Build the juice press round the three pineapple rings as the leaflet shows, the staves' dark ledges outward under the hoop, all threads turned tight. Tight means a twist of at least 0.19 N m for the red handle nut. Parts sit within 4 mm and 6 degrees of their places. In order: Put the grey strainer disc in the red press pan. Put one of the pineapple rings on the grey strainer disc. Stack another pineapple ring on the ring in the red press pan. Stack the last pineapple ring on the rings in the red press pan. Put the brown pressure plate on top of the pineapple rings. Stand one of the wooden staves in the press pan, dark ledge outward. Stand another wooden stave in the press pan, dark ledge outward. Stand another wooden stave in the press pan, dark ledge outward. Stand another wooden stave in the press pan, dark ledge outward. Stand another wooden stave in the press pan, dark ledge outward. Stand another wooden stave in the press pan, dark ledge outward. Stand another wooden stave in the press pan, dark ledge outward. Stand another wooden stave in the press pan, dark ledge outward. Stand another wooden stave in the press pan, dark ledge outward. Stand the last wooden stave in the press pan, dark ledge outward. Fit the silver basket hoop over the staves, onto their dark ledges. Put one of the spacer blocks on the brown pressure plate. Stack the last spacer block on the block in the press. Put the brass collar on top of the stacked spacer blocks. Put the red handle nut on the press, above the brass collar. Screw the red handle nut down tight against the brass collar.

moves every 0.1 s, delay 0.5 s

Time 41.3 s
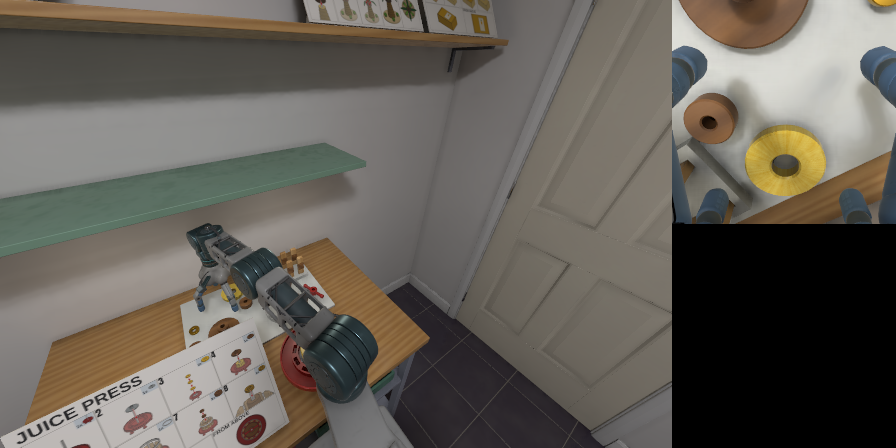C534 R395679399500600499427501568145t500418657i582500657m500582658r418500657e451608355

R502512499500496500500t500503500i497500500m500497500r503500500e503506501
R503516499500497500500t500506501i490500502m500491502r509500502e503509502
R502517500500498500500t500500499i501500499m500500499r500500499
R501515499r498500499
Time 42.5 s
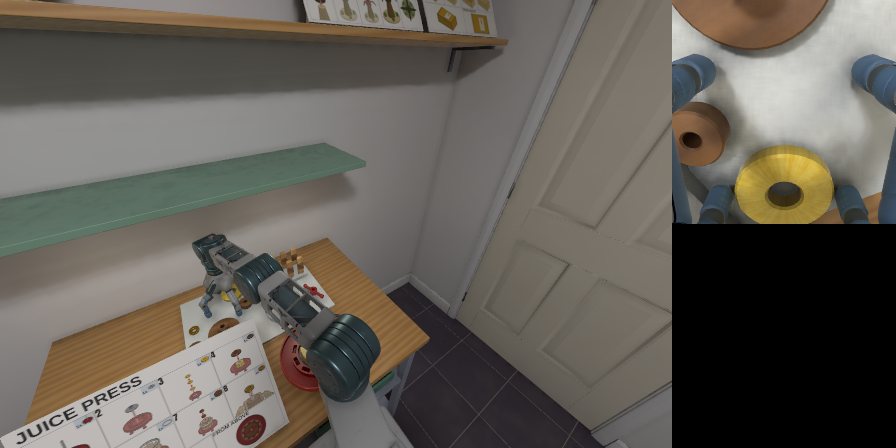C534 R396690399500600500424500564132t500425658i574500658m500576658r425500658e452612355

Rt500509501i484500501m500483501r517500501
Rt500501500i501500500m500495500r502500500
R500498500t500498500i505500500m500496500r501500500
R500492500
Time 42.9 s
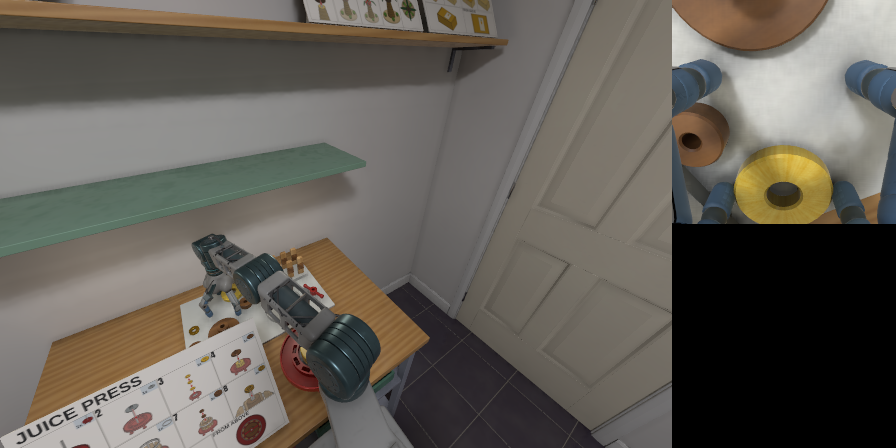C534 R396690399500600500424500564122t500431657i569500657m500572658r429500657e452612355

R501485499500501500500m500495500
R505481494500505500500r503500501
R510480487500511500500m500495500r504500501
R518476478499520499500m500495500r505500500
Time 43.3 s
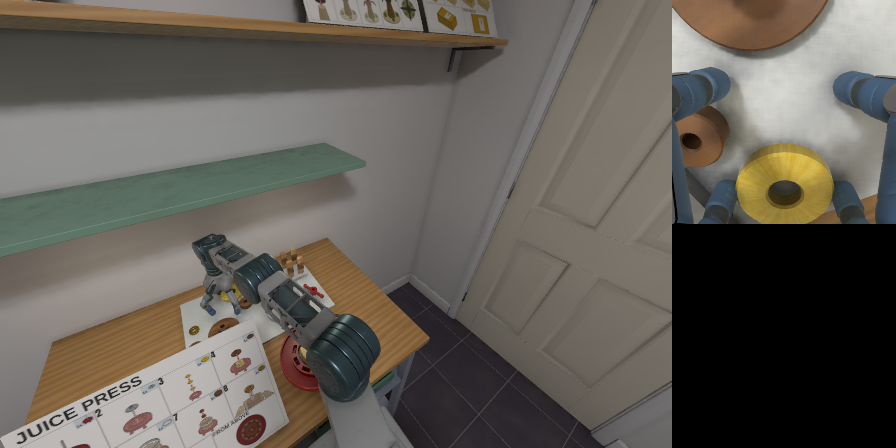C534 R396689399500600500424500564116t500435658i562500658m500570658r431500657e452612355

R525471470499527499500m500494500r506500500
R534468468499534498500r506500500e537461484
R542466468498539498500r506500500
R547465472498542497500r507500500
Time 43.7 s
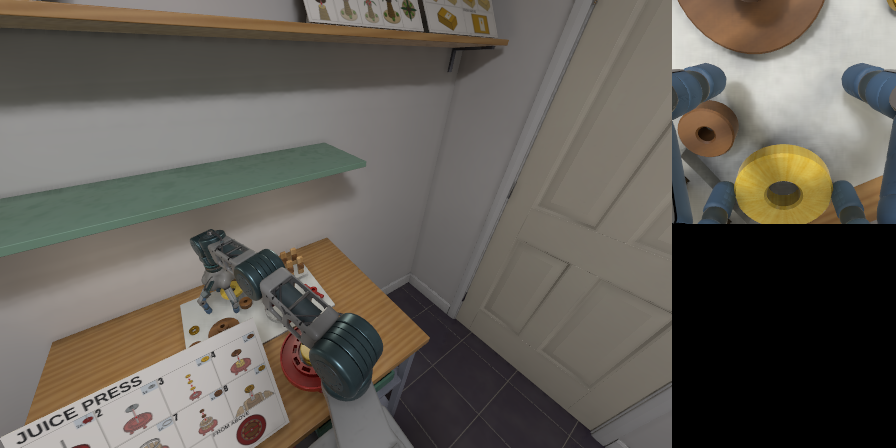C534 R398682396500600500429500571117t500433658i567500658m500569657r430500658e455605354

R550465475499542497500m500494500
R550466476499542497500m500493500r507500500
R551467477499542496500r508500500
R551467477500543496500
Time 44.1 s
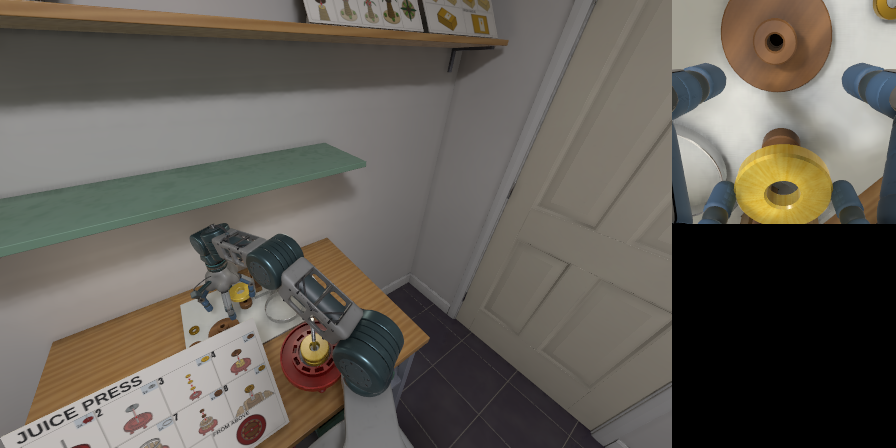C534 R412669384501600499470501596117t500433658i567500658m500569657r430500657e471588347

R551467477500543496500m500492500
R552467477500543496500
R552470478500542496500r508500501
R549479478501538496500
